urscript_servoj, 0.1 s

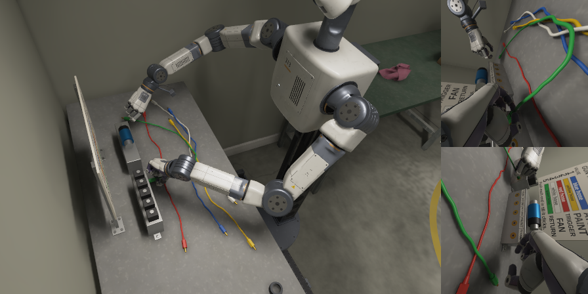R joints 29 59 -45 83 79 -27 -69, 615 -394 66, 52 -26 -82, 47 88 2, 14, tips 17 27 106, 17 67 108, 7 44 74, -10 40 66, -21 39 60. L joints 36 9 -49 74 44 -48 -61, 610 -50 35, 51 1 -86, -1 100 0, 0, tips 18 -36 105, 19 -52 107, 7 -45 63, -10 -42 56, -22 -42 51. Torso joints 832. Base. Camera 716 612 1026, -32 -56 -76, -91 40 9
servoj([0.5089, 1.0260, -0.7853, 1.4550, 1.3848, -0.4792, -1.1963]) # right
rq_move(219) # right
set_thumb([0.017, 0.027, 0.106]) # right
set_index([0.017, 0.067, 0.108]) # right
set_middle([0.007, 0.044, 0.074]) # right
set_ring([-0.010, 0.040, 0.066]) # right
set_little([-0.021, 0.039, 0.060]) # right
servoj([0.6330, 0.1557, -0.8589, 1.2902, 0.7749, -0.8406, -1.0705]) # left
rq_move(255) # left
set_thumb([0.018, -0.036, 0.105]) # left
set_index([0.019, -0.052, 0.107]) # left
set_middle([0.007, -0.045, 0.063]) # left
set_ring([-0.010, -0.042, 0.056]) # left
set_little([-0.022, -0.042, 0.051]) # left
set_torso([0.832])
set_base([0.000, 0.000, 0.0000])

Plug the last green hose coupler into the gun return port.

servoj([0.5049, 0.9847, -0.7783, 1.3589, 1.2269, -0.4204, -1.0546]) # right
set_index([0.017, 0.068, 0.108]) # right
servoj([0.6396, 0.1529, -0.8571, 1.2794, 0.7803, -0.8392, -1.0763]) # left
rq_move(254) # left
set_thumb([0.020, -0.054, 0.094]) # left
set_index([0.023, -0.034, 0.095]) # left
set_ring([-0.010, -0.043, 0.056]) # left
set_little([-0.021, -0.041, 0.051]) # left
set_base([0.000, 0.000, 0.0005])
